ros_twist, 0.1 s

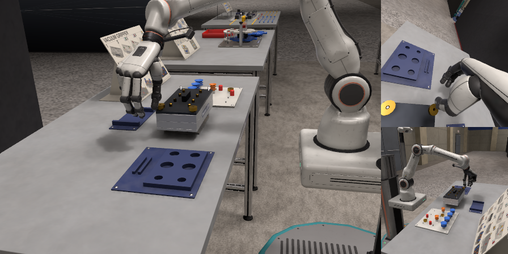R 647 182 109, -1 0 -100, 36 93 -1, 46, tips 25 36 175, 34 104 178, 9 103 178, -14 57 94, -30 55 84. Base. Camera 252 1203 468, 23 -90 -37, -97 -23 -4

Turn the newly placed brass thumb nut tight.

twist: {linear: {x: -0.025, y: -0.073, z: 0.000}, angular: {x: 0.00, y: 0.00, z: 0.00}}
gripper: {position: 0.059}
thumb: {thumb_x: -0.011, thumb_y: -0.031, thumb_z: 0.002}
index: {index_x: 0.000, index_y: 0.014, index_z: 0.001}
middle: {middle_x: 0.000, middle_y: 0.000, middle_z: 0.000}
ring: {ring_x: 0.000, ring_y: 0.000, ring_z: 0.000}
little: {little_x: 0.000, little_y: 0.000, little_z: 0.000}
cmd_vel: {linear: {x: 0.003, y: 0.001}, angular: {z: 0.00}}
